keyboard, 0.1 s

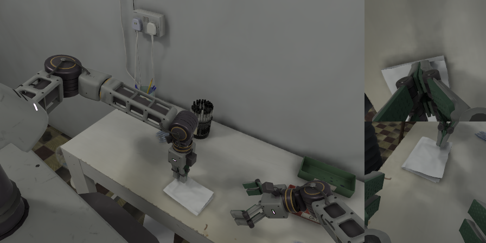R 209 701 467, -72 61 34, 47 6 88, 112. L 21 725 587, -1 100 0, 59 0 81, 0. Camera 770, 2 63 78, 100 -4 0

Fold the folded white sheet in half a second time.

L> d7 r5 s8 z40
